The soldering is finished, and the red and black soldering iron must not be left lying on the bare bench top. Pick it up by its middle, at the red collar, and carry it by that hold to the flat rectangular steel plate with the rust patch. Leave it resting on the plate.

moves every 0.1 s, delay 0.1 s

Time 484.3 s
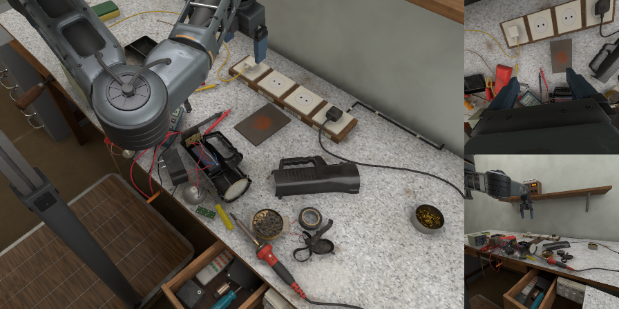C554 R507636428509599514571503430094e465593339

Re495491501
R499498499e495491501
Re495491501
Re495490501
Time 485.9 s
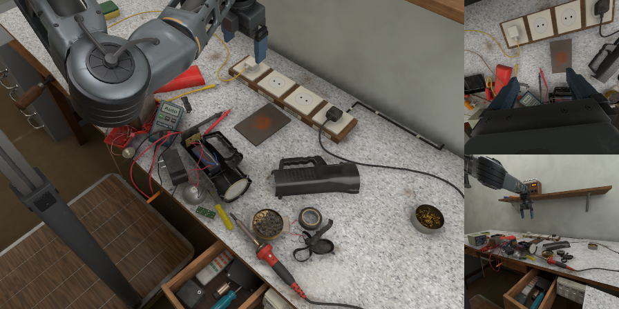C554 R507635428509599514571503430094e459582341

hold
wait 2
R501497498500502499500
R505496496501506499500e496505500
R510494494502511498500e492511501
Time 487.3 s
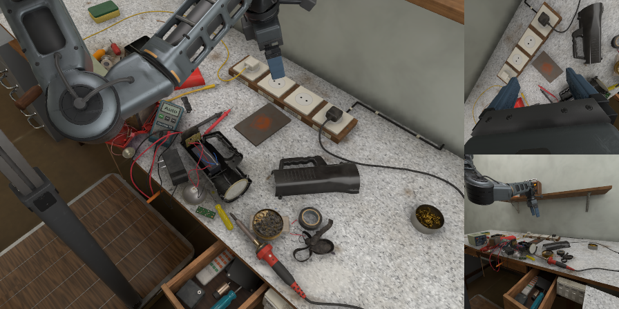C554 R525629410528595514506513401094e444600344

R513504436511540496500e469535520
R511510432510536494500e468535524
R509516428508531491500e469534527
R507521427504525488500e470532530
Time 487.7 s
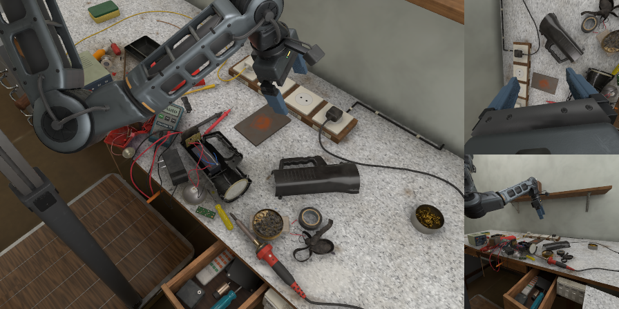C554 R532631384540591510453529417094e431615352

R502526424499519487500e471530533
R496530425494514488500e475526534
R490532428491511489500e478524535
R484533434488509491500e481521535
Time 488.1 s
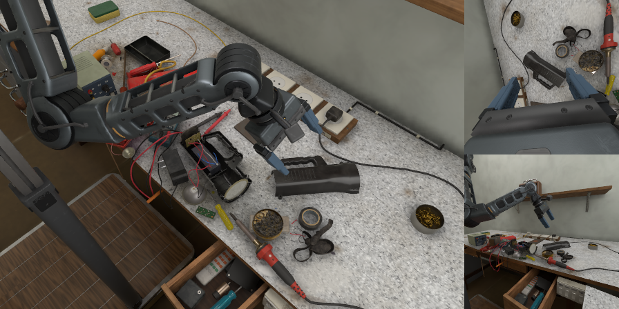C554 R535643353555583498436540434094e419627365

R478533441487508494500e484518534
R475532449487507496500e488515532
R475529460489506498500e491512528
R476525468490505500500e494509523
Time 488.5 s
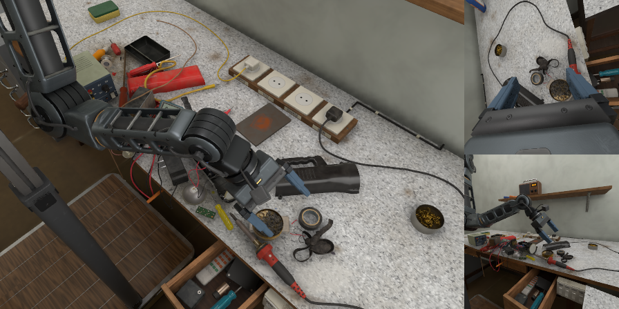C554 R527657328562576478432537436094e412635378

R480519477492503501500e496506518
R485513485494502501500
R491506492
R496501496
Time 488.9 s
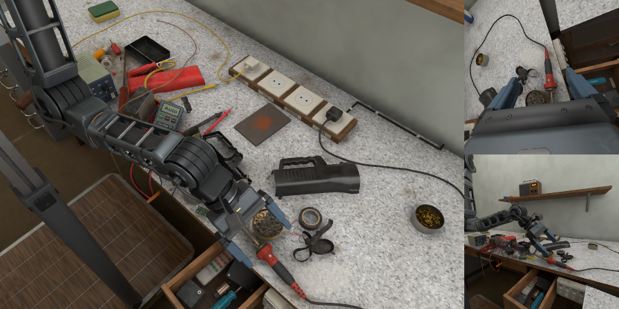C554 R519666318560573467429530436094e410637386

hold
hold
hold
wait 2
R499497500
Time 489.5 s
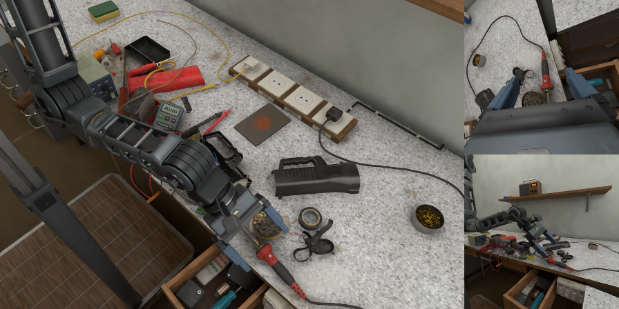C554 R519667317560572466429529436094e410638386

hold
hold
hold
R500505499502500501460
R502511499504499503460
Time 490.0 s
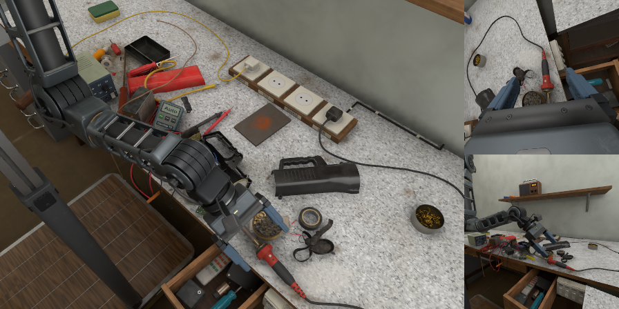C554 R519667317560572466429529436094e410638386

R504517500506498505460
R504521501508498506500
R504523502508498506500
R505523502506498505461
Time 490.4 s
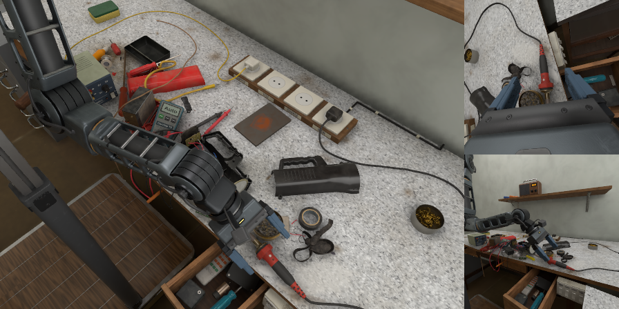C554 R520674317556579473428529437085e412635380

R504521503
R503516503
R502512503
R502507502
